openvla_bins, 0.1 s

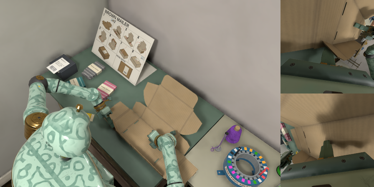R 62 260 1376, -33 11 94, 63 77 13, 0. L -161 186 1413, 49 84 24, 50 -4 -86, 0. Base. Camera 1258, 0 -62 -79

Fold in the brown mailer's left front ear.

128 128 128 128 128 128 0 141 126 124 128 128 128 0 128 128 128
